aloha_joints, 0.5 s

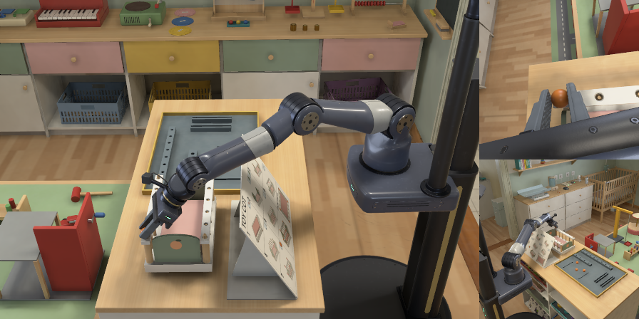R joints -29 76 21 -17 45 29, 795 351 163, 64 11 -76, 15 -99 -1, 24. Torso joints 589. Base. Camera 532 1481 1196, 0 -81 -58, -100 1 -2
[-0.503, 1.333, 0.372, -0.305, 0.787, 0.500, 0.22, 0.589, 0.000, 0.000, 0.000]

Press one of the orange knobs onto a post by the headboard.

[-0.503, 1.352, 0.371, -0.310, 0.769, 0.507, 0.00, 0.589, 0.000, 0.000, 0.000]
